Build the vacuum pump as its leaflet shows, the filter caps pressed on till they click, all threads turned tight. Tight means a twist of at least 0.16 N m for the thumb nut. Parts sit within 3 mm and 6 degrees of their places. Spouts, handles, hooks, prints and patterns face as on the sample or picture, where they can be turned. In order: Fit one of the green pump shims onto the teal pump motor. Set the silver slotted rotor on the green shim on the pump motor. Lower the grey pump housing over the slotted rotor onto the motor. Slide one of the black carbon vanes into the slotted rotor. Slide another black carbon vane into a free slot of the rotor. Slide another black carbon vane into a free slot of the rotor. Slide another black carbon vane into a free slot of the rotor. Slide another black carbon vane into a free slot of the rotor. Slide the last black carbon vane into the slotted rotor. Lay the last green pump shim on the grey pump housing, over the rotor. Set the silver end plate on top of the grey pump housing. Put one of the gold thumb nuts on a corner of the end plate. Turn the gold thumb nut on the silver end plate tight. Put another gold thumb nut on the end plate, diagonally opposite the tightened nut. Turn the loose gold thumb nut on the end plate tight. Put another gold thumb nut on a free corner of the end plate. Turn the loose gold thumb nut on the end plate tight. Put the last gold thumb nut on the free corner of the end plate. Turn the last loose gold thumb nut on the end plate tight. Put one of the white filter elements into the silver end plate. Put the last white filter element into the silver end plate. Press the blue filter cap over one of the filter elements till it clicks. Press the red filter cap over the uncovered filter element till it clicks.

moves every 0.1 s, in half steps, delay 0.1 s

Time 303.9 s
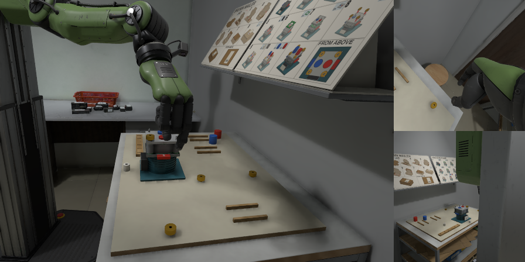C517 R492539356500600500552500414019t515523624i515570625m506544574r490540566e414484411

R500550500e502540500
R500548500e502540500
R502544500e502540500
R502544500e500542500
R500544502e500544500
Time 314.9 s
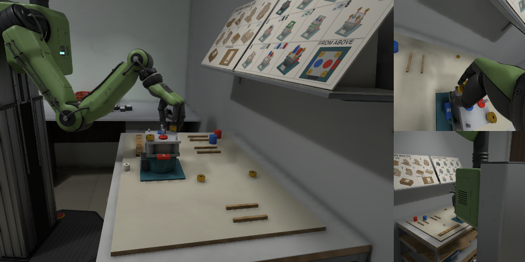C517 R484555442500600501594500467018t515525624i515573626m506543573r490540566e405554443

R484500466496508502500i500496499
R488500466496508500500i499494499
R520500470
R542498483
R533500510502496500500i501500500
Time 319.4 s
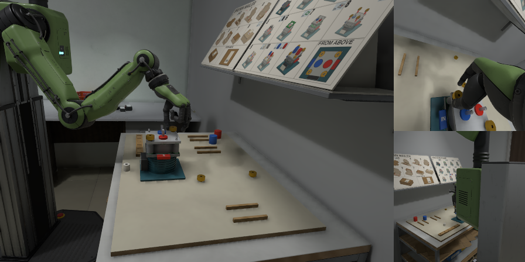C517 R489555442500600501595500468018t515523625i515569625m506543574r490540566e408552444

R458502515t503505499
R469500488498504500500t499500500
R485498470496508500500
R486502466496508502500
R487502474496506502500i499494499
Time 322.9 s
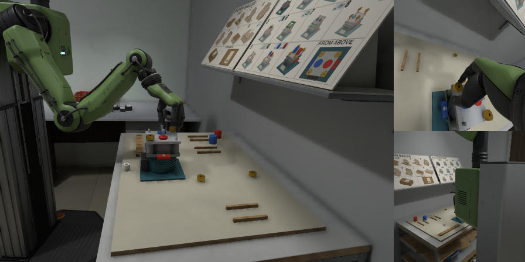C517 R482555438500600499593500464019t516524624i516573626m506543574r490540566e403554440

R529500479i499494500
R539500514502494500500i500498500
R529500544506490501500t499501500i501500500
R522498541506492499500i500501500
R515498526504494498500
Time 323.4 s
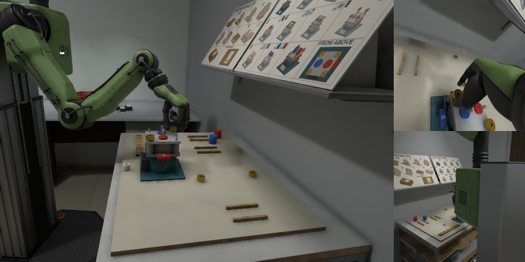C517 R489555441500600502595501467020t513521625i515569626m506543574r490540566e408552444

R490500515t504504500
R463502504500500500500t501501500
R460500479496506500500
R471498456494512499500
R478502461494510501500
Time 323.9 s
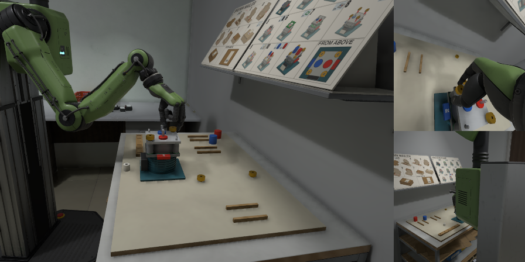C517 R483555439501600500594499465019t516524625i516573626m506543574r490540566e404554441

R481502474496506502500i499496499
R508498483i500497499
R539498494500500500500
R542500521504494500500
R529502544506490501500
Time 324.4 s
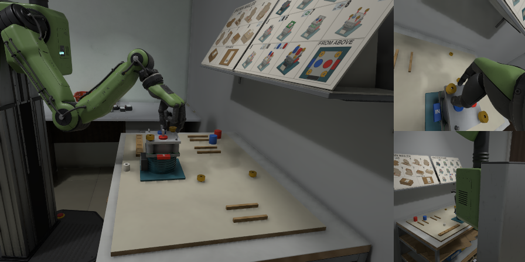C517 R487555437499600499593500464018t514523625i515569625m506543574r490540566e406552441

R522500539506490499500
R517498526t505504500
R490500517t504505499
R461500506t501502499
R458500479496506500500
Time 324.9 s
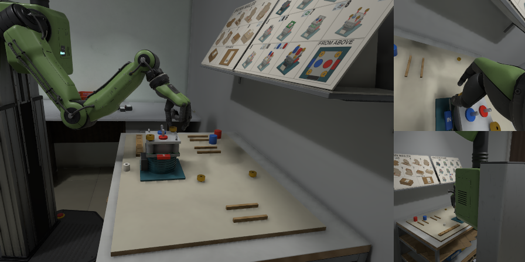C517 R486555443500600502595501468016t516525624i515569625m506543574r490540566e406553445

R471500456494510499500t499499500
R478502461494510501500i499499500
R481502472
R506500481498504502500i499495500
R537498490500500500500i500499500
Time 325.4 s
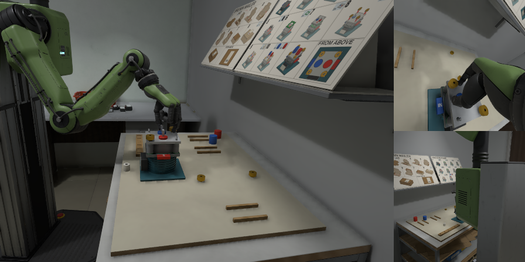C517 R482555435500600498593499462017t515524624i515570625m506543574r490540566e403554439

R544500521504494500500
R531502544506490501500
R522500539506490499500t501502500
R517498526t505505500
R490498517t506506500
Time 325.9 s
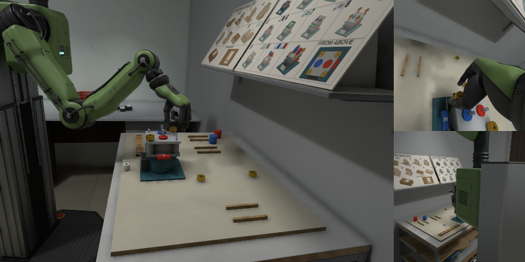C517 R490555442500600502595501468019t514523624i515569625m506543574r490540566e409551445

R461500506t502502500
R458500479496506500500
R471500458494510499500t499499500
R478502463494510501500
R479502473i499495499
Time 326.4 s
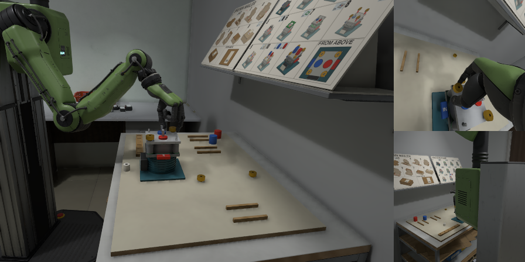C517 R482556438500600499593499464019t515524624i515573626m506543574r490540566e403555440

R504500498500500500500i500495499
R532498518504494500500i500498500
R532498520
hold
hold
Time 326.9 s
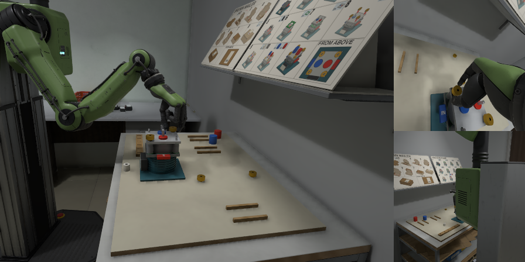C517 R486555439500600500594500465017t515524624i515569626m506543574r490540566e406553442

hold
hold
hold
R498502518502496500500
R493502529504494500500
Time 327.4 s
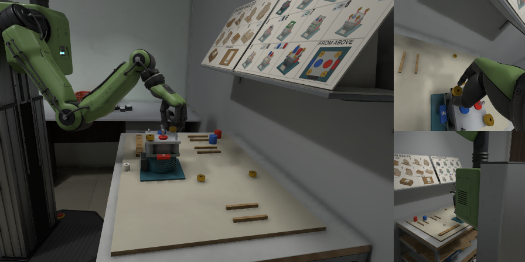C517 R485556440500600501594500466017t515524624i515569626m506543574r490540566e406553443

R486500500500500500500
R482500466494508499500
R478500461494510501500
R480500467
R501502470498504502500i498495499
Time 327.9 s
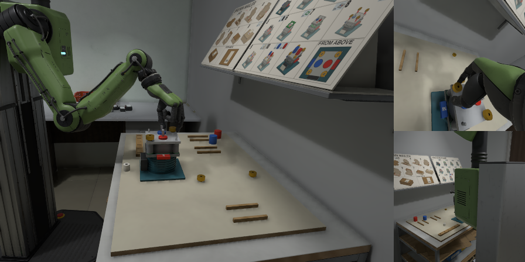C517 R482556437500600498593500463019t515524624i516572626m506543574r490540566e403554440

R534500484i499495499
R542498519504494500500i499499500
R533500546506488499500t499505499
R524500541506490499500t500502500
R517498526504494498500t508505500
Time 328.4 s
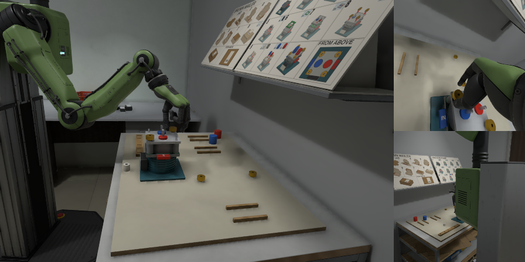C517 R489556440499600501595501468022t504519624i515569626m506543574r490540566e408552444

R494500521t514507501
R466500516t518509501
R462500484496508500500t507505500
R471498454494512499500t499500500
R475500457496510502500t497498500
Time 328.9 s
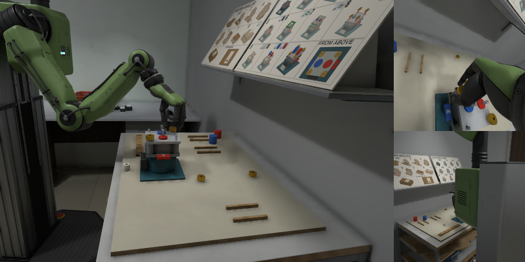C517 R484555440501600500594499466016t517526625i516571626m506543574r490540566e404554442

R478502467496508502500
R505500476i499495499
R538500488500500500500
R544500519504494500500i500499500
R535502546506488501500
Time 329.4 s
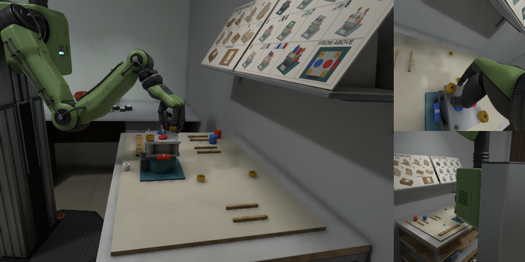C517 R487556436500600499593500464019t514523625i515569626m506543574r490540566e406552441

R524500541506490499500
R517498528504494498500t509505500
R491498523t515507501
R466498518t519509501
R459500485496508500500t510506500
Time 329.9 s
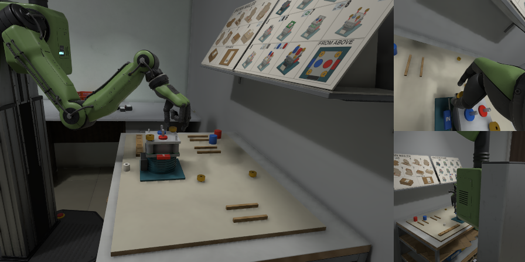C517 R486556444500600502595501469017t516525625i515569626m506543574r490540566e406553445

R469500454494512499500t500500499
R475500455496510502500t497498500
R480502467496508504500t497498500
R505502474i498494498
R536500486500500500500
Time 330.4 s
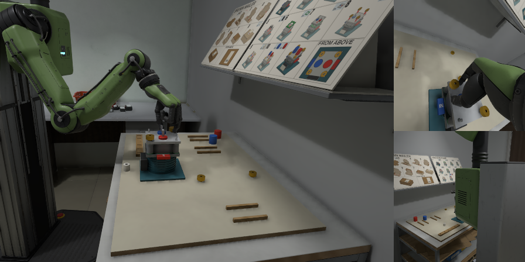C517 R483556435499600498593500462019t516522625i515569625m506543574r490540566e403554439

R544498519504494498500t499500500i500499500
R535500546506488499500i500501501
R524500541506490499500
R517500528504494498500t509505500
R491500523t515507501
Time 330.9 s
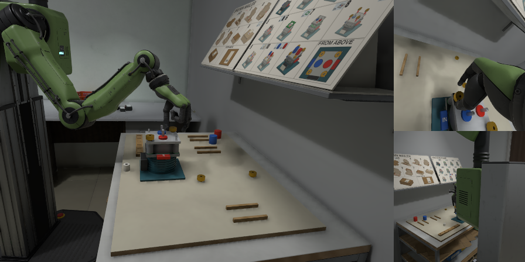C517 R489556441499600502595501469024t501518623i515570626m506543574r490540566e408551444

R464498518t519509501
R459500485496506500500t510506500
R471500454494512501500t500501500
R475500455496512502500t497498500
R478502467496508502500t497498500i499497499
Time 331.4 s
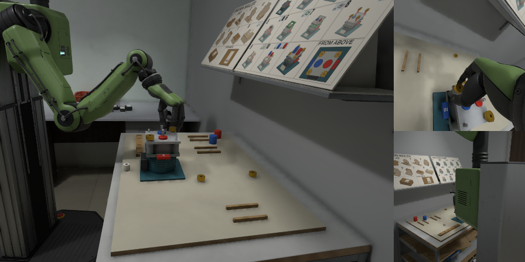C517 R482556438500600499593500464018t517526624i516574626m506543574r490540566e403554440

R507500475i499494499
R540498486
R546500519504494500500i499499500
R535502546506488501500t498504499
R524500541506490499500
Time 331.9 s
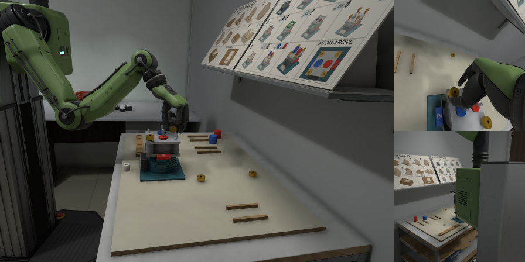C517 R488556439499600500594501466021t506520624i515569626m506543574r490540566e408552442

R517500526t509505500
R495498507500502498500t516508501
R475498491496504500500t519510501
R475500491490494501500t519510500
R487502494484480500500t504503500
